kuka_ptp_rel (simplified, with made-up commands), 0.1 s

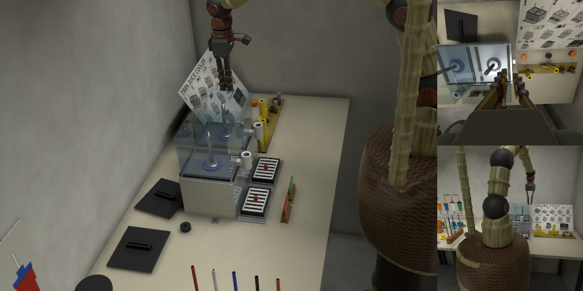R joints -24 22 23 76 0 59 -15, 629 272 321, 0 0 -100, 63 -77 0, 13. Torso joints 341. Base. Camera -666 1104 1164, 70 -42 -58, -57 -82 -10

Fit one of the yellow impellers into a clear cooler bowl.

PTP_REL {A1 0.65, A2 -0.02, A3 -0.39, A4 -0.36, A5 -0.09, A6 0.78, A7 -0.45}
GRIP(50.0)
